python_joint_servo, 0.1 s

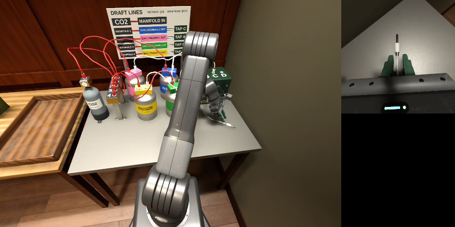R joints 20 57 84 -43 56 -50, 503 -349 49, -29 -50 -82, -86 51 0, 20. Torso joints 403. Base. Head -2 45. Camera -87 -4 697, 71 -3 -71, -4 -100 0
arm.servo_j([0.356, 0.986, 1.459, -0.755, 0.970, -0.869])
arm.gripper.move(0.020)
torso.move(0.403)
base.move(0.000, 0.000, 0.000)
head.move(-0.043, 0.786)

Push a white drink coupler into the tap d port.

arm.servo_j([0.395, 1.025, 1.437, -0.761, 0.960, -0.853])
